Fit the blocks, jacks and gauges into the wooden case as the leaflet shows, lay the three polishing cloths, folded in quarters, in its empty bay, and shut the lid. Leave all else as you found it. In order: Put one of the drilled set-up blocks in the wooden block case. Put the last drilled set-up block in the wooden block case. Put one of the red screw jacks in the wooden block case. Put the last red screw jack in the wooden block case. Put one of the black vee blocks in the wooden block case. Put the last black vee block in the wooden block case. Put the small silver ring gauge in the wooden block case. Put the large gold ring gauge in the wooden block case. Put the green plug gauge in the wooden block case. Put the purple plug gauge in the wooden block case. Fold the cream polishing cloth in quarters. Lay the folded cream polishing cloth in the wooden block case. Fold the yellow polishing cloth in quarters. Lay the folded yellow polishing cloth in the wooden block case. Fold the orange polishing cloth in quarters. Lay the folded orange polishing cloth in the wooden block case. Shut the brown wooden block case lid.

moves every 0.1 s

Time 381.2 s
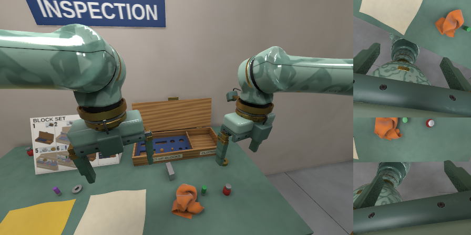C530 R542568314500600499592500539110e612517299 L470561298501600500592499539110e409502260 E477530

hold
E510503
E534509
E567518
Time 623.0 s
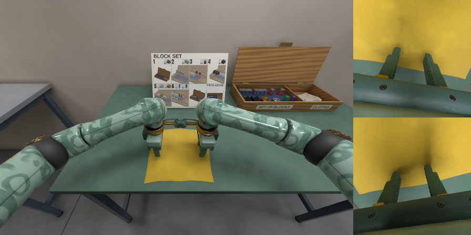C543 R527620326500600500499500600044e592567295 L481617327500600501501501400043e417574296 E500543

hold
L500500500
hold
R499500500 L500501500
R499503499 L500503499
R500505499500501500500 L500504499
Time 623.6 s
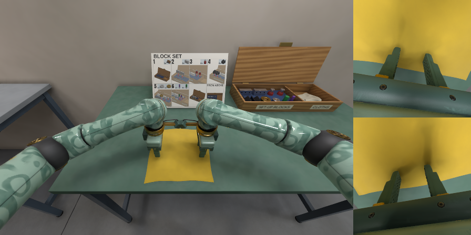C543 R527621326500600500499500600044e592568295 L481618327500600500501500400043e417574296 E500543

R500505499 L501505500
R500503500 L501504500
L500502499499500499500
R500501500
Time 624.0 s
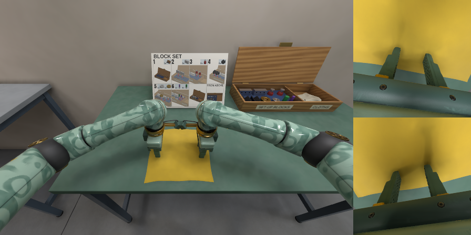C543 R527622326500600500500500600044e591569295 L481619328501600500500500400043e417575295 E500543

hold
L500502499
R500501500500500500495 L500502499500500500495
hold
hold
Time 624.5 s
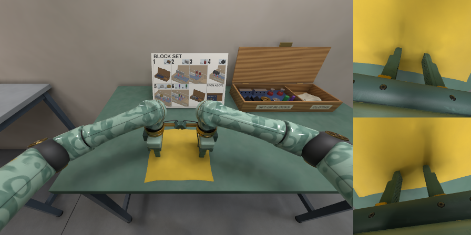C543 R527622326500600500500500600039e591569295 L481619328501600501500501400038e417575295 E500543

hold
R500501500500500500493 L500502500499500501495
hold
L500502499
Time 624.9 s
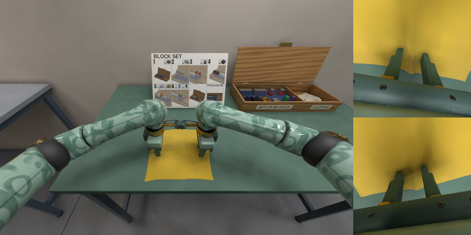C543 R527622326500600500500500600032e591569295 L481619328500600500500500400033e417575296 E500543

hold
R500501500501500500496 L500502499500500500495
hold
hold
hold
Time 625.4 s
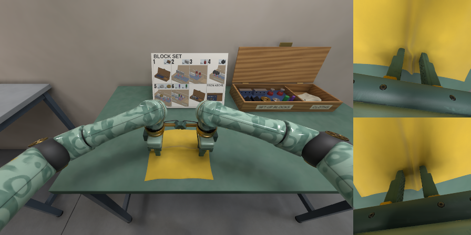C543 R527622326500600500500500600028e591569295 L481619328500600501500501400028e417575295 E500543

R500501500500500500495 L500502499499500500495
hold
hold
hold
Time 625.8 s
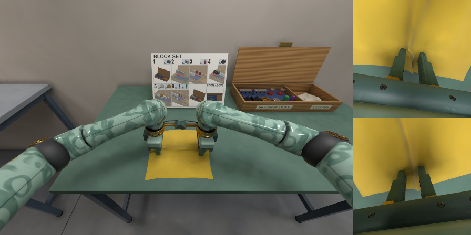C543 R527622326500600500500500600023e591569295 L481619328500600500500500400024e417575295 E500543

R500501500500500500494 L500502499500500500494
hold
hold
hold
R500501500500500500496 L499502499499500500495
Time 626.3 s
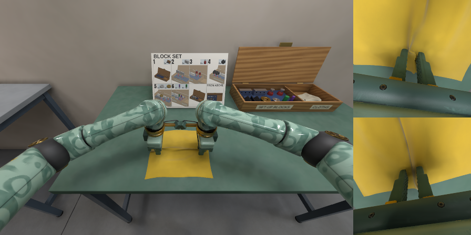C543 R527622326500600500500500600017e591569295 L481619328500600501500501400018e417575295 E500543

hold
hold
hold
R500501499500500500494 L500502499500500500495
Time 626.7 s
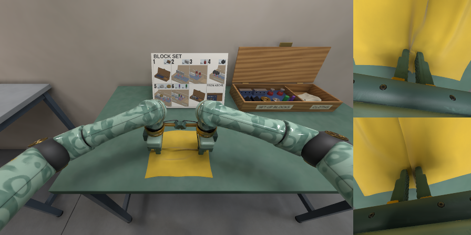C543 R527622326500600500500500600005e591569295 L481619328500600500500500400006e417575295 E500543

hold
R500501499500500500503
hold
R500501500500500500495 L500502499499500500495
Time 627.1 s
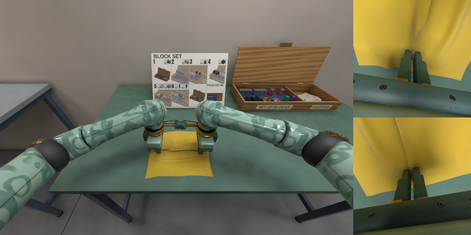C543 R527622326500600500500500600003e591569295 L481619327501600500500500400002e417575295 E500543

hold
hold
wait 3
R501496500 L499497500
R501491499 L499492500500500501500
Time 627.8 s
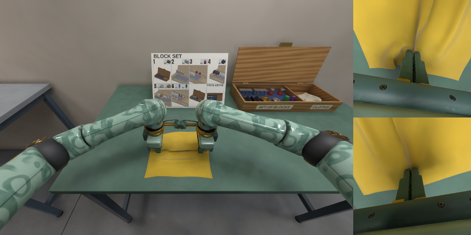C543 R527621326500600500500500600002e591568295 L481618327501600500500500400002e417575295 E500543

R501488499 L500488500
R501487499 L500488499
R501487499500499500500 L500488499
R501487500 L499487500
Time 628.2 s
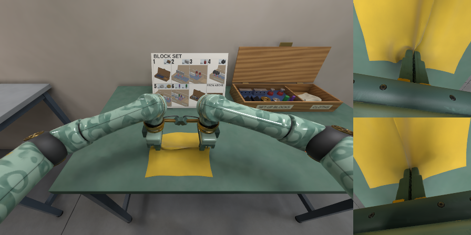C543 R527615326500600500499500600002e592565296 L481613327500600500500500400002e417571297 E500543

R500486500 L499485500
R500484500 L500484500
R501483499 L500483500
R501483500 L500483500
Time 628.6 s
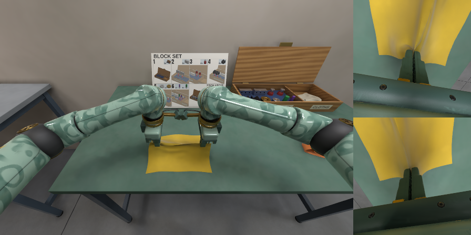C543 R527609326500600500499500600002e593560297 L481606327500600500500500400002e416566299 E500543

R500483500 L500482501
R500482500 L499482501e501489503
R500482500e500491502 L499482500
R501483500 L500483500
